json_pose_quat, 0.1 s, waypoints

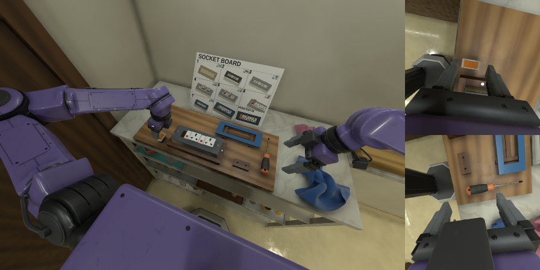R 414 -164 172, 0 37 -93, 100 -1 0, 94. L 386 344 94, 0 29 -96, 100 0 0, 56. Base. Head 22 55. Camera 116 29 587, 53 21 -82, 37 -93 0
{"right": {"position": [0.414, -0.164, 0.172], "rotation": [0.136, -0.697, -0.692, -0.134], "gripper": 0.094}, "left": {"position": [0.386, 0.344, 0.094], "rotation": [0.105, -0.701, -0.698, -0.104], "gripper": 0.056}, "base": [0.000, 0.000, 0.000], "head": [0.383, 0.960]}

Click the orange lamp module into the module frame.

{"right": {"position": [0.415, -0.166, 0.172]}, "left": {"position": [0.382, 0.351, 0.079], "rotation": [0.109, -0.701, -0.697, -0.105]}, "head": [0.388, 0.957]}
